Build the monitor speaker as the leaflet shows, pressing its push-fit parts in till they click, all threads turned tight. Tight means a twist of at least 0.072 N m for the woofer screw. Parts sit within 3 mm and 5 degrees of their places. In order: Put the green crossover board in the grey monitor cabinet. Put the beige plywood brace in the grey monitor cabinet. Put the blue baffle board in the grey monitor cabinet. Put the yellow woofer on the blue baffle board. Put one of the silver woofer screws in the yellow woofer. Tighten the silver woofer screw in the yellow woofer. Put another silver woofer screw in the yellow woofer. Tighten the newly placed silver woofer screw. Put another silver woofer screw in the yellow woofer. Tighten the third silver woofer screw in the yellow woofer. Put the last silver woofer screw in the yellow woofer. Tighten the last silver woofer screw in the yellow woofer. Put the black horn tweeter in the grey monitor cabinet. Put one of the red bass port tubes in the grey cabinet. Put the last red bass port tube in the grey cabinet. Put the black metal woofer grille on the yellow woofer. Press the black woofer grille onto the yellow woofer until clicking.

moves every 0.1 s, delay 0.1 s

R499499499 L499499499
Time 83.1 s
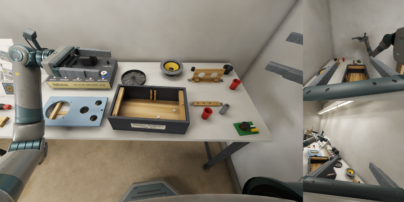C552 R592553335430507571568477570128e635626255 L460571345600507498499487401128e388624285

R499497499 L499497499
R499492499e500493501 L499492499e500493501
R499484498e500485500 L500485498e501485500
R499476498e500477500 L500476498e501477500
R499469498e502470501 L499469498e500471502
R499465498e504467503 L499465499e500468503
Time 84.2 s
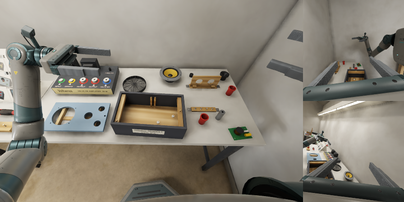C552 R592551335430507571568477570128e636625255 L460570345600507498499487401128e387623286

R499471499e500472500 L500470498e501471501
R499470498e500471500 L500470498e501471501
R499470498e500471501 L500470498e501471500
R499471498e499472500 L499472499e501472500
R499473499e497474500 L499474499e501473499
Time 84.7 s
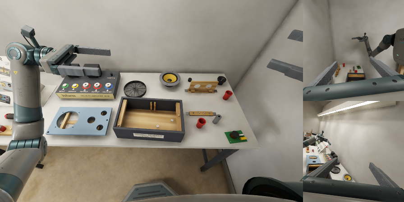C552 R592551335430507571568477570128e636625255 L460569345600507498499487401128e387623286

R499479499e495478498 L499479499e502476497
R499486499 L499486499
hold
hold
hold
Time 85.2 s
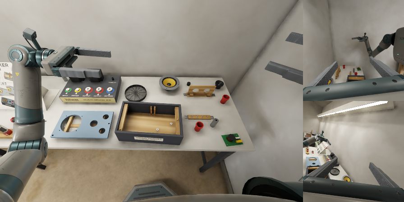C552 R592553335430507571568477570128e635626255 L460571345600507498499487401128e388624285

hold
R500499498500500500460
R500502498499500499460
R501507497498500499460
R502518496496501497470
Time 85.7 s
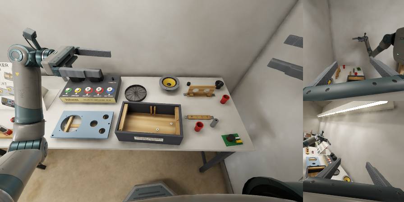C552 R592553335430507571568477570088e635626254 L460571345600507498499487401128e388624285

R505531495493502495500
R508547494489503493500
R510559492485504491500
R512568491483504490500
R513572490482505489500
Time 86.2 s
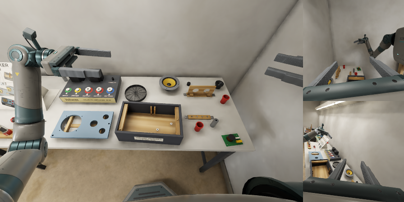C552 R594566334432519571568480570058e633629247 L460571345600507498499487401128e388624285

R514574490482505488500
R514574489481505488500
R514574489481504488500
R514574489481504488500
R514574488481504488500
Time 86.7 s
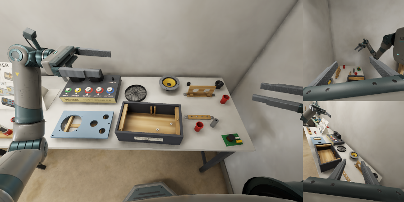C552 R599595331442545567570487570058e631631233 L460571345600507498499487401128e388624285

R515574488482505488500
R515574487481505488500
R515573487481505488500e496500482
R515573488481505488500
R515572487482505488500
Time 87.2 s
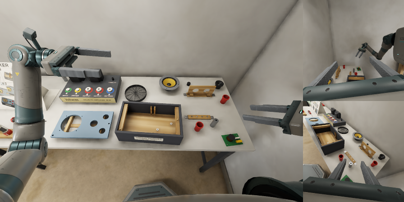C552 R605625327454569556573493568058e629631223 L460571346600507498499487401128e388624285

R515572487482505488500
R515571487482504489500
R514565488483504489500e500500499
R513558489485504490500
R510544490489503492500
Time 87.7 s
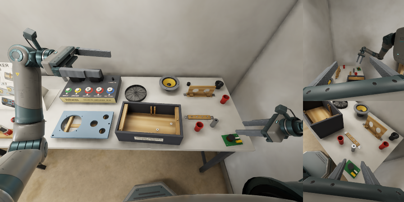C552 R611654323469587539576498565058e629631219 L460571346600507498499487401128e388624285

R506531493492502495500
R504517495
hold
R501502499499501499500
hold
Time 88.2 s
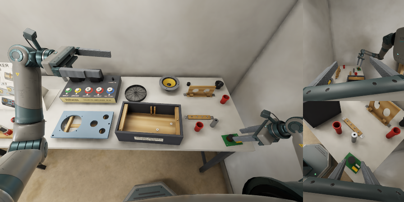C552 R614666320476592530578500563058e628631219 L460571345600507498499487401128e388624285

R499499499
hold
hold
R497501499
R494504500
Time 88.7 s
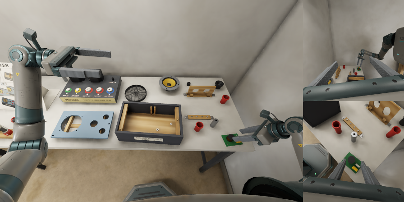C552 R614667320477593529578500562058e628631220 L460571345600507498499487401128e388624285

R489510502
R486516504
R487520505
R489521506
R493517505
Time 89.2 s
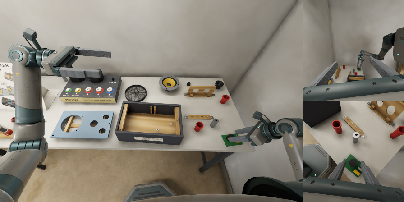C552 R610672321477593529578500562058e626633220 L460571346600507498499487401128e388624285

R495511503
R498506501
hold
hold
hold
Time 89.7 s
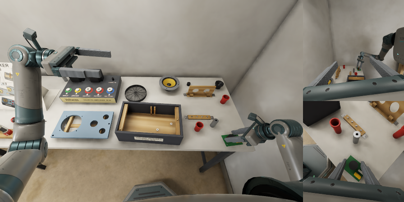C552 R609676323477593529578500562058e624635221 L460571345600507498499487401128e388624285

hold
hold
hold
R499498498
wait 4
R500499499500500500466
hold
hold
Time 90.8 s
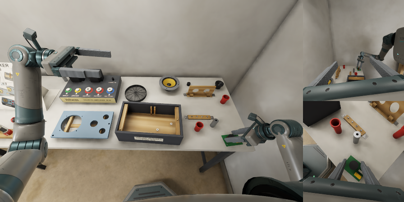C552 R609676323477593529578500562049e624635220 L460571345600507498499487401128e388624285

hold
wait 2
R500495500e499502503
R499490500
R495481503
R490473507
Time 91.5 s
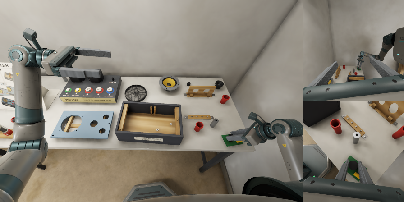C552 R608675323477593529578500562035e624635221 L460571345600507498499487401128e388624285

R480464514
R472458522500501500500e515494540
R463455528500502500500e522487550
R458454532e529477558
R454455533500503500500e531470563
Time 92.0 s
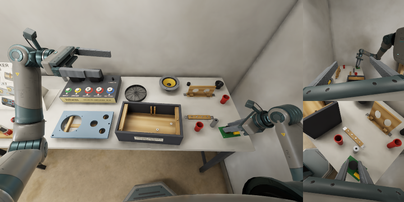C552 R599661330478593529579500561035e629633232 L460571345600507498499487401128e388624285

R452456533e526469568
R448462531501503501500e518471569
R443468529501503501500e508475571
R437476525501504501500e496483570
R433482522501504501500e485489570
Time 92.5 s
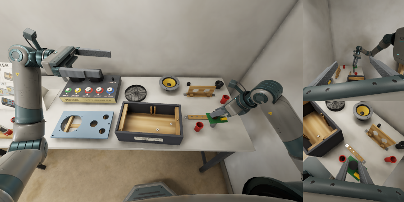C552 R580646343479593530582499558035e638622258 L460571345600507498499487401128e388624285

R429488518500504501500e475495568
R428491516500503501500e471493567
R427494512500503501500e469490565
R428497508500503501500e465492561
R427498503501504501500e462492558
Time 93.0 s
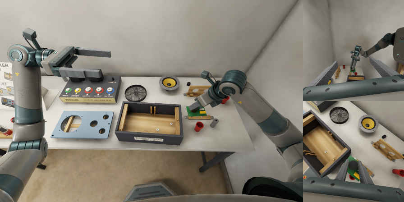C552 R553642350481593531585500553035e630618284 L460571345600507498499487401128e388624284

R428499497501504501500e458490556
R428498490501504500500e459485556
R430498483500503500500e457482554
R436501479500503500500e458482548
R444506477500503501500e461484540
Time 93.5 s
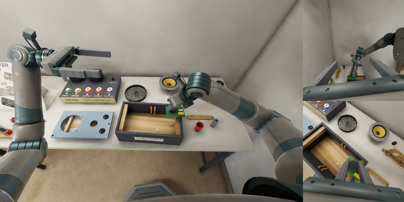C552 R525642348482593533587499549035e614614306 L460571345600507498499487401128e388624284

R459517480e474490525
R475527484e486500509
R492538490499501500500e500509493
R503543494
R508542497
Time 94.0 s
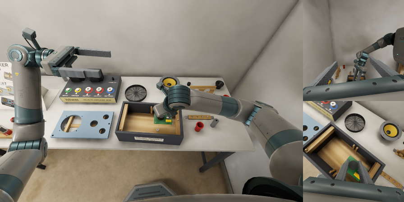C552 R512651341483593533589500546035e604611316 L460571345600507498499487401128e388624284

R509537498
R507527498
R505518498
R503509499
hold
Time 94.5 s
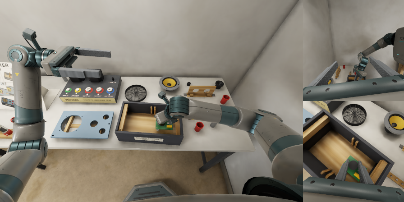C552 R514664341483593533589500546035e608616309 L460571345600507498499487401128e388624284

hold
R500499499
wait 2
R501501499
R502504500500501500500
R503507500
R503508501501502501500
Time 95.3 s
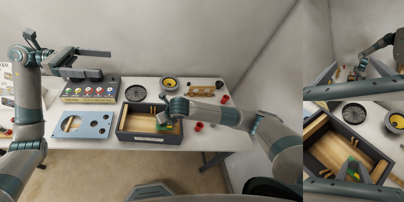C552 R515665341483593533589500546035e609617308 L460571345600507498499487401128e388624284

R503507500
R502505500
R501504499500501500500
R501505499
R500508499
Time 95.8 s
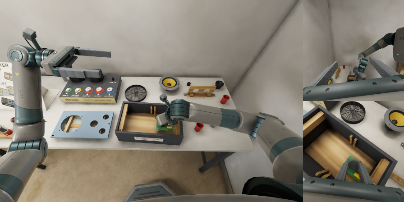C552 R515668342483592534590500544035e610618306 L460571345600507498499487401128e388624284

R500511500
R500513500
R500514500
R500514500
R500515500
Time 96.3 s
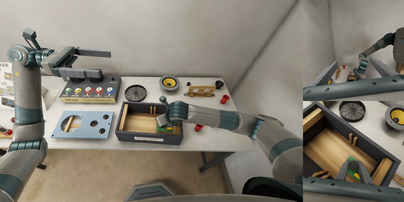C552 R515671342483592535590500544035e610619306 L460571345600507498499487401128e388624285

R500516500
hold
hold
hold
R500511499
R500508499
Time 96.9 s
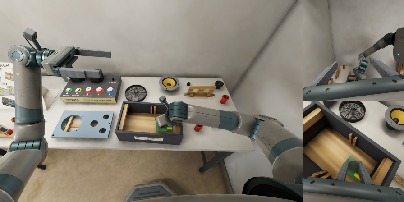C552 R515672343483592535590500544035e609620306 L460572346600507498499487401128e388624286

R500503499
R499499498
R499497498
R499496498
hold
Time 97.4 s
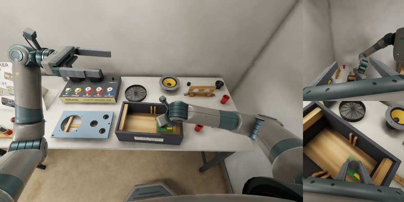C552 R515671342484593534590500544035e609619305 L460571345600507498499487401128e388624284

hold
hold
hold
R499496499500500501519
hold
hold
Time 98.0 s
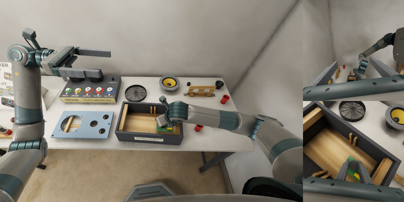C552 R515671342484593534590500544037e609619305 L460571345600507498499487401128e388624284

hold
hold
R501497499
R501493498
R501483497
R502473496500500499484
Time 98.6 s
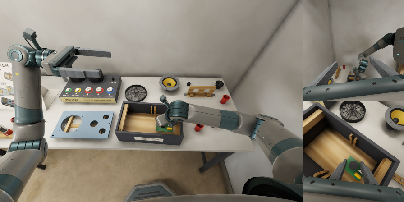C552 R515670342483592534590500544054e610619305 L460571345600507498499487401128e388624284

R503462497500499499500e500483516
R506455498500498499500
R513454504499495498500
R521457512498492497500
R531464523497487496500
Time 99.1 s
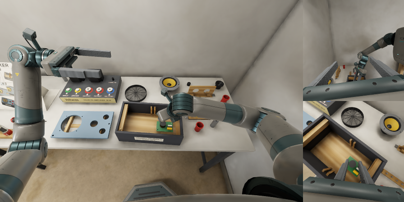C552 R517657341483593534589499545038e610613310 L460571345600507498499487401128e388624284

R539471532496482495500
R546477539496479494500
R549481543495478493500
R550485544495477493500
R550488545495477493500
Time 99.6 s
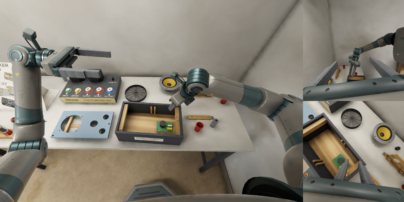C552 R532645353484595525576496565038e622597313 L460571345600507498499487401128e388624284

R550491544496477493500
R551493545496477493500
R551496544496477493500
R552498545496477492500
R551500545496476492500
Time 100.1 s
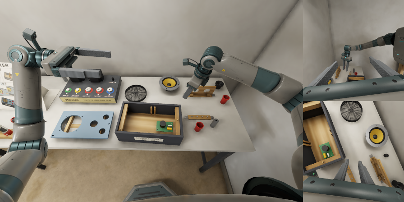C552 R551642371487598514552495585038e629586313 L460571345600507498499487401128e388624284

R551502545496476492500
R551506545496476492500
R551508544496477492500
R548510541497479493500
R543510537497481493500
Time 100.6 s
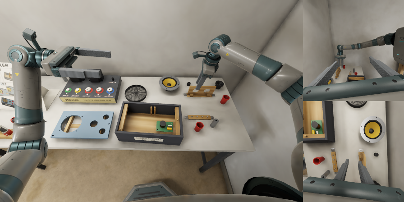C552 R571644390494600504522497597038e626580318 L460571345600507498499487401128e388624284

R534508529498485495500
R524506520499489496500
R514503511500493497500
hold
hold
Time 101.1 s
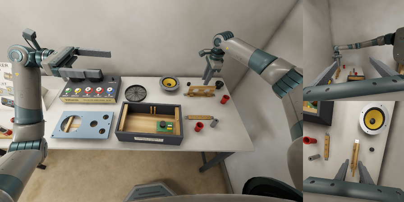C552 R584647401499600500503500600038e620578323 L460571345600507498499487401128e388624284

hold
hold
R500503500
R500507500
R501515501
R501522502
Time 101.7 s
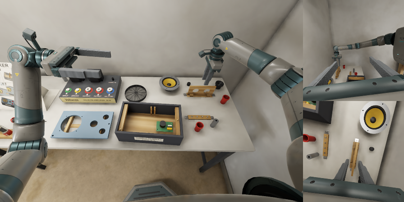C552 R585648402500600500501500600038e619579323 L460571345600507498499487401128e388624284

R502528502
R502531502
R501529501
R500526500
R500518499
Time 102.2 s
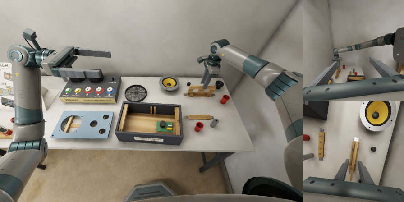C552 R586659403500600500501500600038e617583323 L460571345600507498499487401128e388624284

R500512499
hold
hold
hold
hold
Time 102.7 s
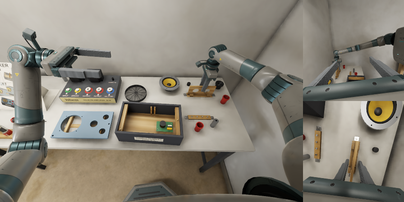C552 R586664403500600500501500600038e616585323 L460571345600507498499487401128e388624284

R499499499500501500462
hold
hold
R500498499500500500500
hold
